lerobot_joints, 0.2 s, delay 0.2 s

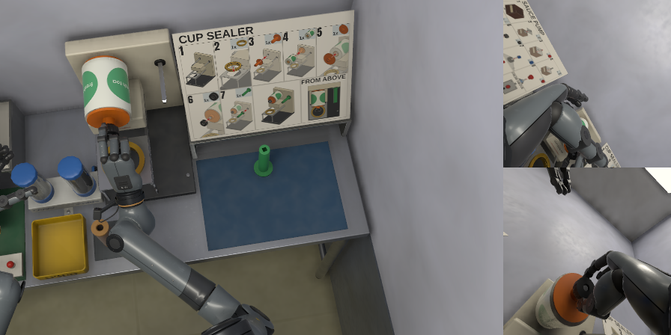R joints 4 13 -27 101 61 50 -69, 635 -182 1056, 96 -29 0, 1 5 100, 20, tips 15 21 123, 26 71 125, 6 45 63, -14 43 56. L joints 12 29 -31 126 2 -24 129, 562 8 1204, 28 -95 16, -96 -27 9, 96, tips 17 13 122, 29 -106 123, 6 -107 125, -18 -107 121. Torso joints 717. Base. Camera 15 -227 2228, 32 -16 -93, -44 -90 1
{"right_j1.pos": 3.8, "right_j2.pos": 13.2, "right_j3.pos": -26.6, "right_j4.pos": 101.0, "right_j5.pos": 60.6, "right_j6.pos": 49.6, "right_j7.pos": -69.0, "right_grip.pos": 21, "right_thumb_x.pos": 15.0, "right_thumb_y.pos": 21.5, "right_thumb_z.pos": 123.2, "right_index_x.pos": 25.7, "right_index_y.pos": 70.5, "right_index_z.pos": 124.6, "right_middle_x.pos": 5.6, "right_middle_y.pos": 45.3, "right_middle_z.pos": 63.1, "right_ring_x.pos": -13.5, "right_ring_y.pos": 42.6, "right_ring_z.pos": 56.0, "left_j1.pos": 11.9, "left_j2.pos": 29.3, "left_j3.pos": -31.0, "left_j4.pos": 125.5, "left_j5.pos": 2.2, "left_j6.pos": -24.5, "left_j7.pos": 129.1, "left_grip.pos": 100, "left_thumb_x.pos": 16.8, "left_thumb_y.pos": 12.6, "left_thumb_z.pos": 122.0, "left_index_x.pos": 29.1, "left_index_y.pos": -106.0, "left_index_z.pos": 123.5, "left_middle_x.pos": 5.6, "left_middle_y.pos": -106.9, "left_middle_z.pos": 124.6, "left_ring_x.pos": -18.0, "left_ring_y.pos": -107.0, "left_ring_z.pos": 121.0, "t1.pos": 717.0, "forward.pos": 0.0, "left.pos": 0.0, "turn_left.pos": 0.0}

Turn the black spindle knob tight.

{"right_j1.pos": 4.0, "right_j2.pos": 13.0, "right_j3.pos": -26.5, "right_j4.pos": 100.7, "right_j5.pos": 60.7, "right_j6.pos": 49.9, "right_j7.pos": -68.6, "right_grip.pos": 25, "right_thumb_x.pos": 15.2, "right_thumb_y.pos": 18.1, "right_thumb_z.pos": 123.3, "right_index_x.pos": 25.8, "right_index_y.pos": 73.0, "right_index_z.pos": 125.1, "right_middle_x.pos": 5.6, "right_middle_y.pos": 45.4, "right_middle_z.pos": 63.0, "right_ring_x.pos": -13.4, "right_ring_y.pos": 42.1, "right_ring_z.pos": 56.3, "left_j1.pos": 12.0, "left_j2.pos": 29.3, "left_j3.pos": -31.0, "left_j4.pos": 125.5, "left_j5.pos": 2.2, "left_j6.pos": -24.5, "left_j7.pos": 129.1, "left_grip.pos": 100, "left_thumb_x.pos": 16.8, "left_thumb_y.pos": 12.6, "left_thumb_z.pos": 122.0, "left_index_x.pos": 29.1, "left_index_y.pos": -105.9, "left_index_z.pos": 123.5, "left_middle_x.pos": 5.6, "left_middle_y.pos": -106.9, "left_middle_z.pos": 124.6, "left_ring_x.pos": -18.0, "left_ring_y.pos": -107.0, "left_ring_z.pos": 121.0, "t1.pos": 717.0, "forward.pos": 0.0, "left.pos": 0.0, "turn_left.pos": 0.0}
